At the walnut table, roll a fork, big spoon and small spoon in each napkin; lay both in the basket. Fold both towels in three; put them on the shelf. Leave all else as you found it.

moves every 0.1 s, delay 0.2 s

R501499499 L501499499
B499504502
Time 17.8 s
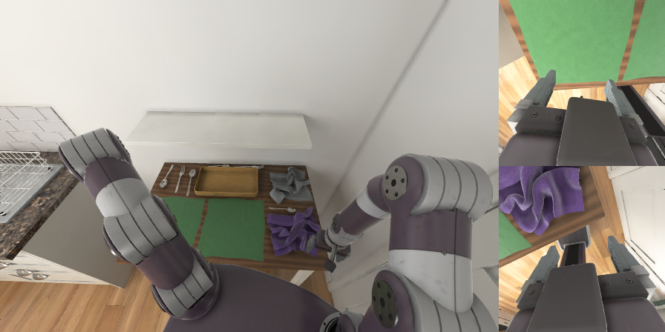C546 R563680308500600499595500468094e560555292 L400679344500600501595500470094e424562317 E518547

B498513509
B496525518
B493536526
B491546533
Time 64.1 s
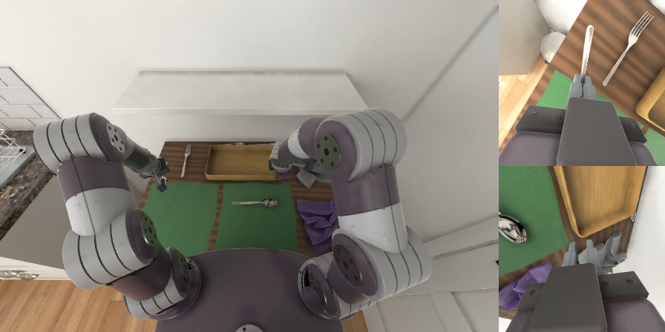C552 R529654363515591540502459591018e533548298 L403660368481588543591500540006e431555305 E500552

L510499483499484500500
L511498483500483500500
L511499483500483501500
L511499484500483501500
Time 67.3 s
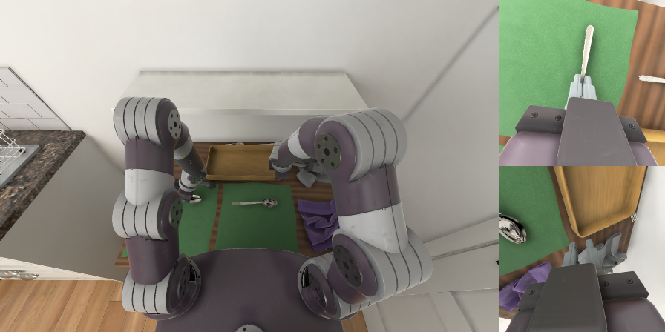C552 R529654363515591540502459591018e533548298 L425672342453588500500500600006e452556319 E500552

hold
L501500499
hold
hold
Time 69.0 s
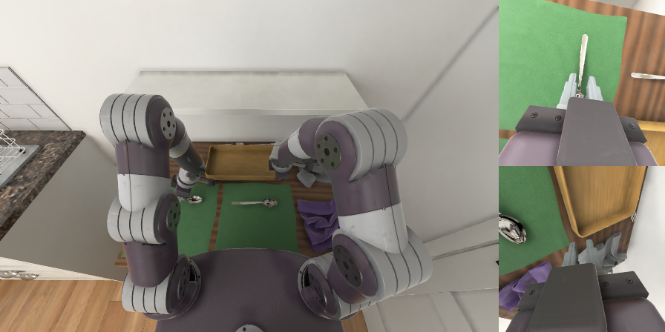C552 R529654363515591540502459591018e533548298 L425664343453588503506500600022e451551314 E500552

L496493507500515501500
L496496507501516500500
L497497507501517500500
L497497506500517501500
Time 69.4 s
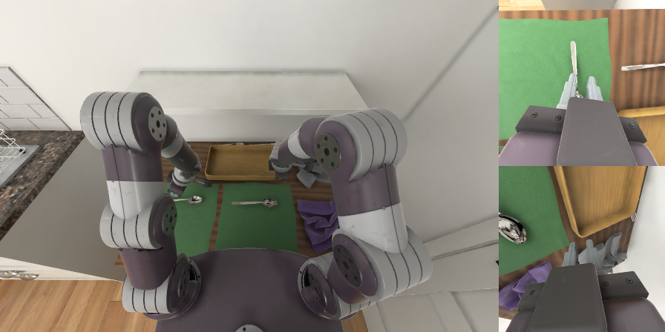C552 R529654363515591540502460591018e533548298 L423660346454588513526500597022e450547309 E500552

L497498506500517501500
L497498507501517500500
L497497507501517500500
Re500500501 L497497506501517500500e493500491
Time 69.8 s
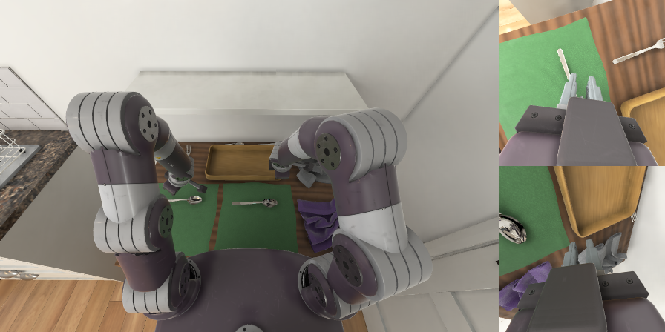C552 R529654363515591540502459591018e533548298 L422659349458587525550500586022e448546307 E500552

L497498507500517500500
L497498507500518501500
L498497508501517501500
L499499510500517500500
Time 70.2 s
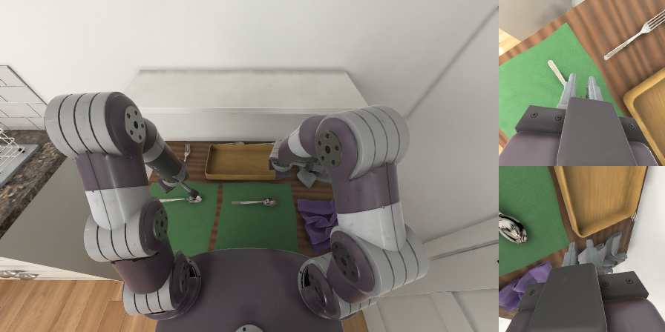C552 R529653363515591540502460591018e533547298 L420658353466587535571500570022e444545304 E500552

L498501513499517500500
L498503519499517500500
L499505526499517499503
L499507531498517499500
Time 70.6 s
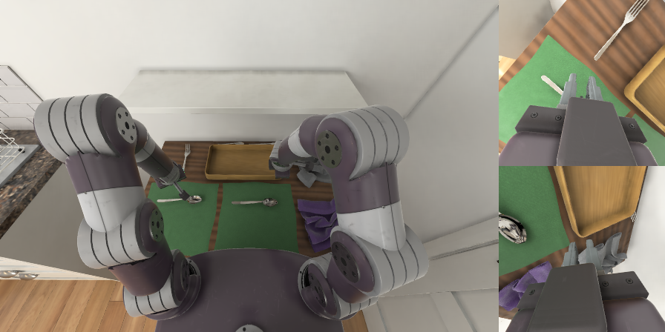C552 R529653363515591540502459591018e533547298 L419658358475587542587501550022e441545304 E500552

L499508534497517499500
L499509535497517499500
L499509536498516499503
L500509537498515498500
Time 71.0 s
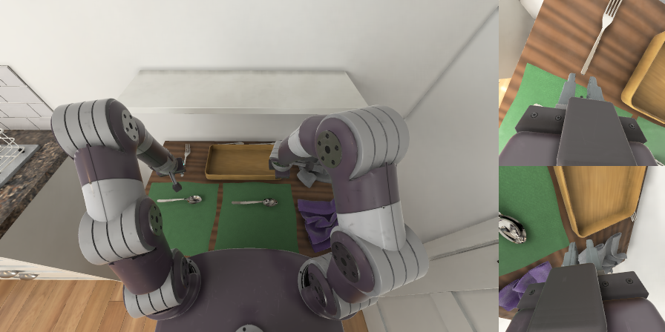C552 R529653363515591540502459591018e533547298 L418662372487589543597501526025e437551310 E500552

L501509538498513499500
L501509537499509499500
L501508532500506499500
L501505524
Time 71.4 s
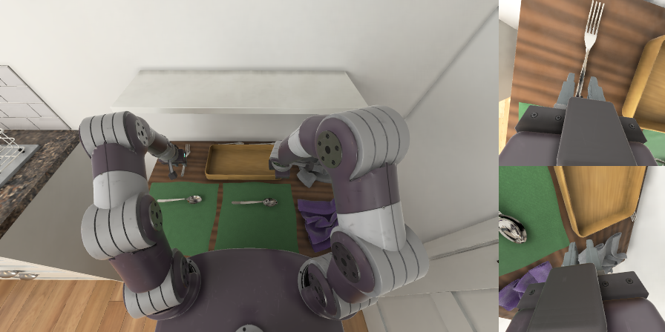C552 R529653363515590540502459591018e533547298 L418667388497591541600500505028e433563318 E500552

L502502516501501500500
L502500508
hold
hold
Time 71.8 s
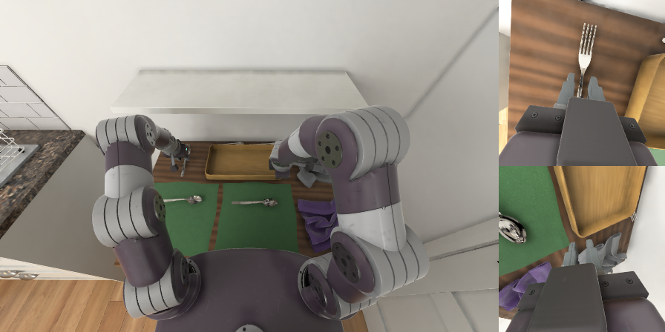C552 R529653363515590540502459591018e533547298 L418670397500591540600500501028e432570324 E500552

hold
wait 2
L501501499
L501502499
L500502500500499500500
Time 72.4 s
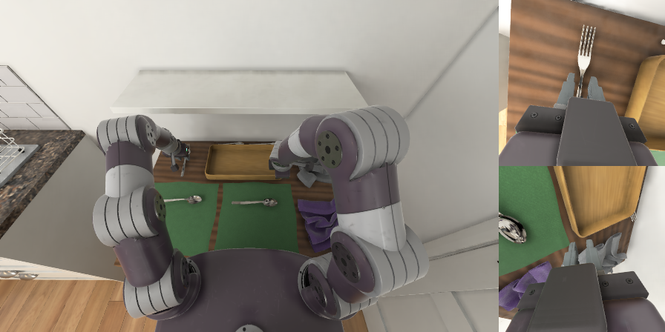C552 R529653363515591540502459591018e533547298 L418670398500591541600500501028e432570325 E500552

L500503500
L501503499
L501502499500499500500
L500501499
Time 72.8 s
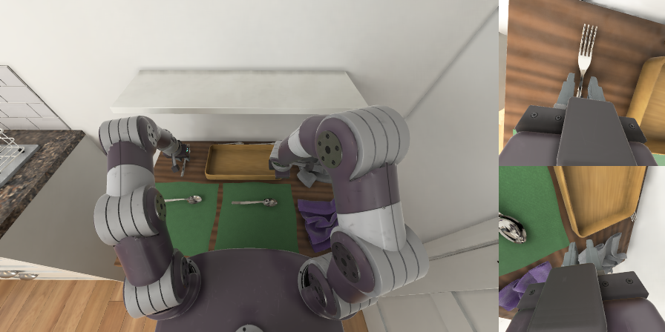C552 R529653363515591540502459591018e533547298 L418672398499591541600500502028e432571326 E500552

L500501499
hold
hold
hold
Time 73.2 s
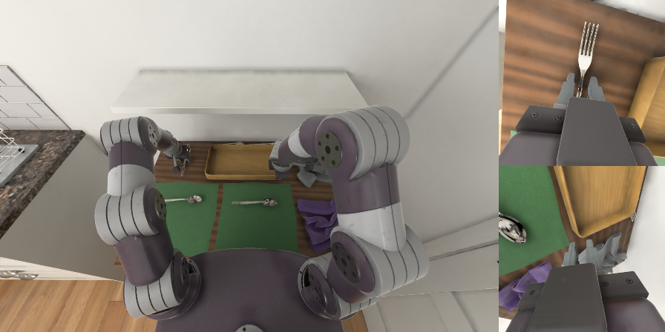C552 R529653363515591540502459591018e533547298 L418673398499591541600500503028e432572326 E500552

L501499499501500501495
hold
L500499499500500500495
hold
L500499499500500500495
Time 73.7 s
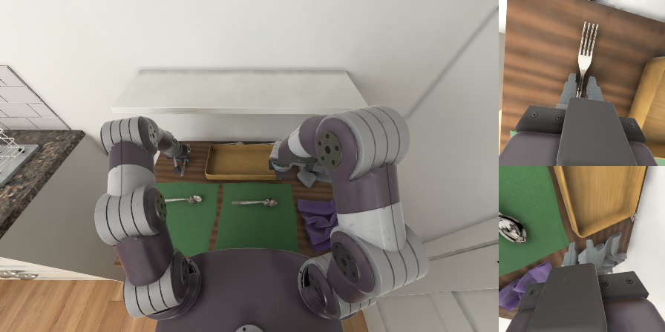C552 R529653363515591540502459591018e533547298 L418673398498591541600500503023e432572326 E500552

hold
L501498499500500500496
hold
L501499499500500500497
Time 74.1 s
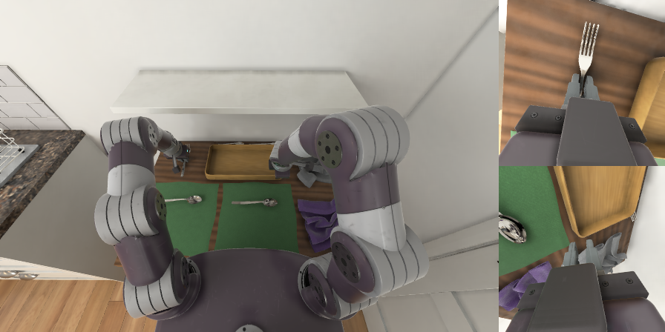C552 R529653363515591540502459591018e533547298 L418673398499591541600500503013e432572326 E500552

hold
hold
hold
hold
hold
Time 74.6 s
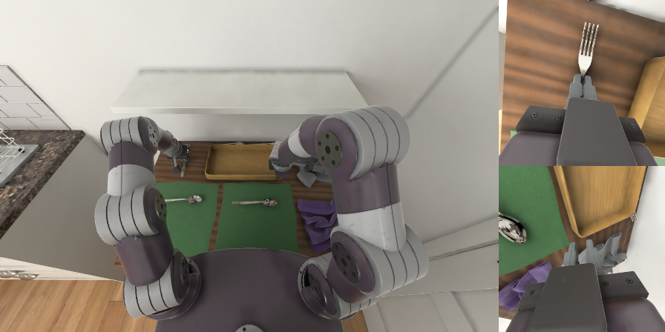C552 R529653363515591540502459591018e533547298 L418672398499591541600500503007e432572326 E500552

L500496495
L501492489500501500500
L501488481499503500500
L501484473498505500500
L502484466498507500500
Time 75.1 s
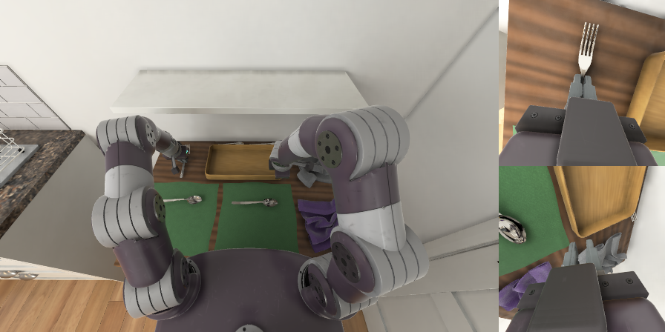C552 R529653363515591540502460591018e533547298 L418671395499591541600500502007e432570324 E500552

L502485462498509500500
L502487460497510500500
L503490462496512500500
L503493466497514500500
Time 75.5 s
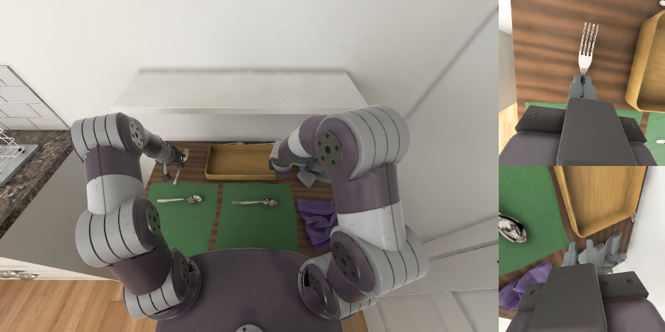C552 R529653363515591540502460591018e533547298 L418664380503592538600500491007e432562315 E500552

L503494471497514500500
L503495476498515501500
L502497481498516501500
L503498484498517500500
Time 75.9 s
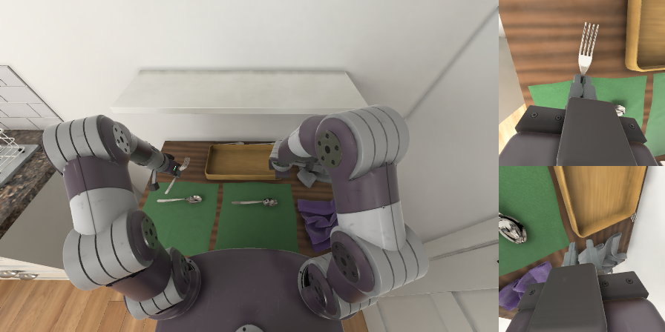C552 R529653363515591540502460591018e533547298 L420661367510594533596500471007e432556306 E500552

L502498486499517500500
L502499487499516500500
L502499487499516501500
L502498487499517501500
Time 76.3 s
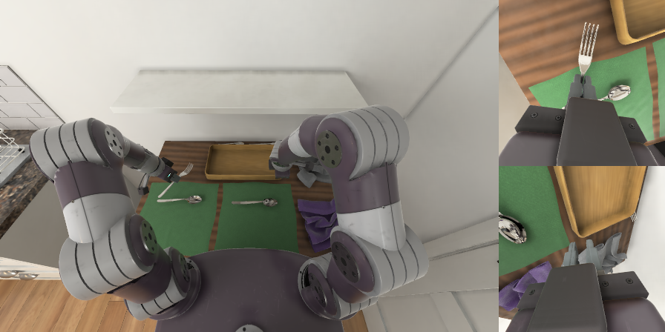C552 R529653363515591540502460591018e533547298 L420661360517594528585500447007e431555302 E500552

L502498487499517500500
L502498487500516500500
L502498486500517501500
L502499486499517501500
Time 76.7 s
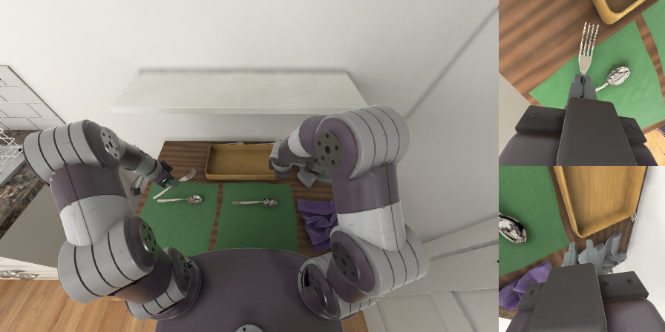C552 R529653363515591540502459591018e533547298 L421661355523595522569500428007e430555301 E500552

L502499487499516500500
L502499487499516500500
L502499488499517501500
L503499489499517501500
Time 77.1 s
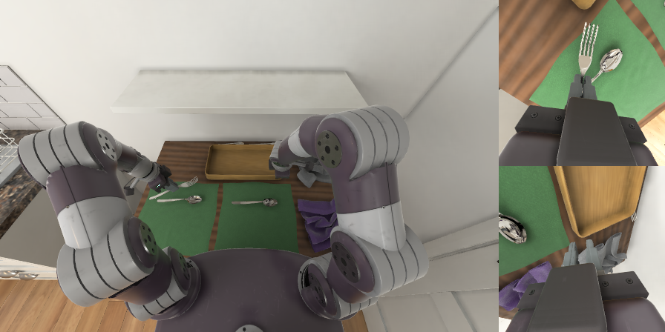C552 R529653363515591540502460591018e533547298 L421661349526595515549500413007e429555300 E500552

L504500490500516501500
L504502492500516501500
L504503493499516501500
L505503494499515501500
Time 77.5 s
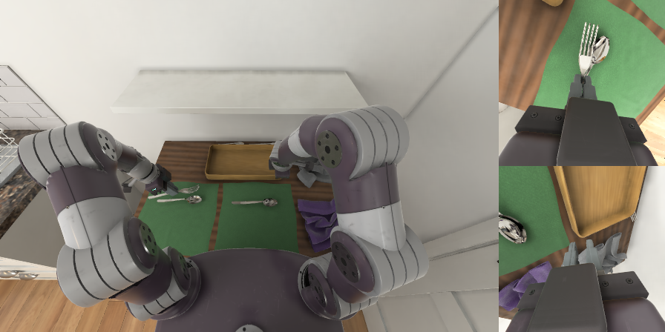C552 R529653363515591540502459591018e533547298 L423661345528596507525500403007e429555299 E500552

L504502494500513502500
L503501495500509501500
L503501497500506500500
hold
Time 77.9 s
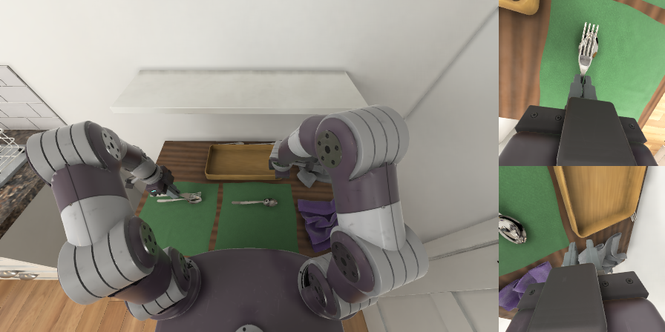C552 R529653363515591540502460591018e533547298 L424663343526596501504500400007e430556301 E500552

hold
hold
L500499498
hold
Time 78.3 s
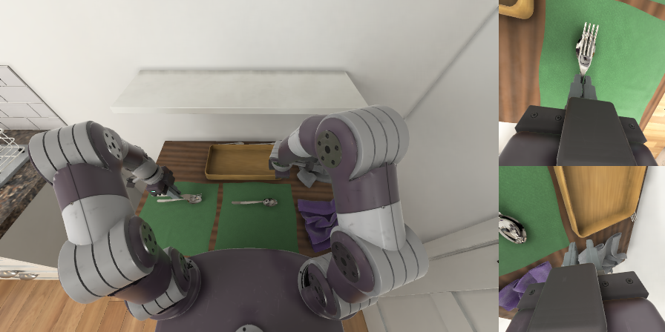C552 R529653363515591540502459591018e533547298 L425663343526596500500500400007e430556301 E500552

L501501499
L501502500500501501500
L500503499
L500503499
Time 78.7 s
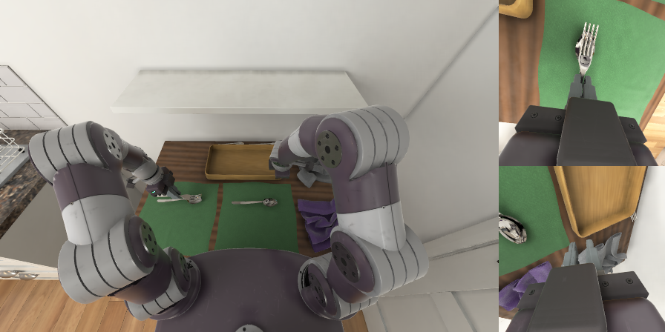C552 R529653363515591540502459591018e533547298 L425664342526596500500500400007e430556301 E500552

L501504499
L501504499501500500500
L501504499
L500504499
